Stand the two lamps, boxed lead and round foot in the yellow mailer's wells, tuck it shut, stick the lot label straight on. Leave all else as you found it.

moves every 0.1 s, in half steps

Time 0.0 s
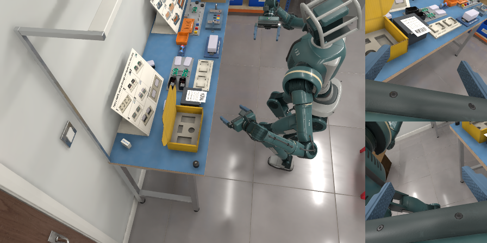C558 R595803569478535409404509526110e650841643 L538820461452540579586500552110e626841413

hold
Re511486513
Re525462533
Re535444543
Re535440541
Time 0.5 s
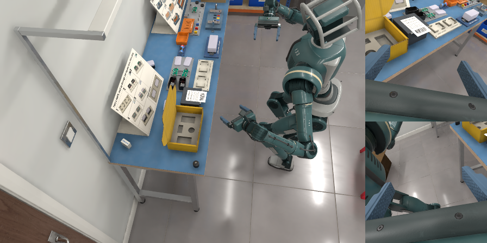C558 R595803568478535409404509526110e654835648 L538820461452540579586500552110e626841413

Re534440537
R502502500e533438533
Re527442525
Re522450520
R500500502
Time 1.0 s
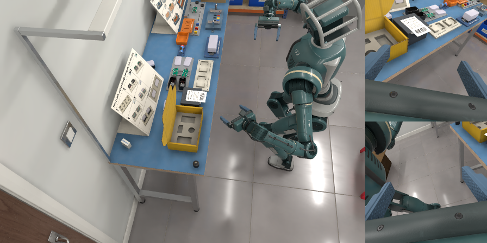C558 R595803568478535409404509526110e662820656 L538820461452540579586500552110e626841413

hold
hold
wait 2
B501500504
B504501512
B508502522
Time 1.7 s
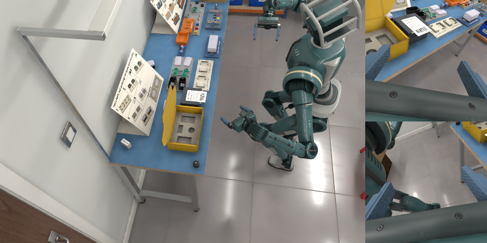C558 R594803568479535408404509525110e660819657 L539820459451540578585501553110e627841413

B512504532
B515505542
B518506551
B520507559
B523508566
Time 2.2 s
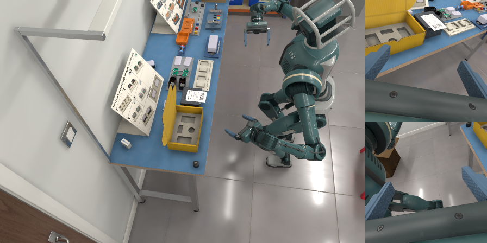C558 R579803558494535406401509509110e630819656 L542820441439540569575500566110e637841410

B525509572
B526509577
B527510580
B528510582
B528510583
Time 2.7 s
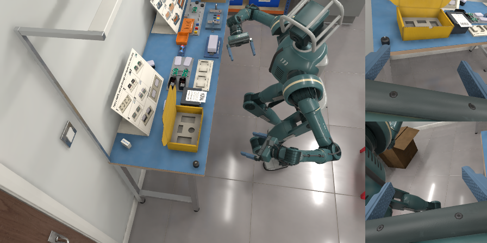C558 R559803535521535409402509481110e580819643 L555820412422539549554500584110e655841409

B528510583
B528510581
B527510578
B525509574
B523508568
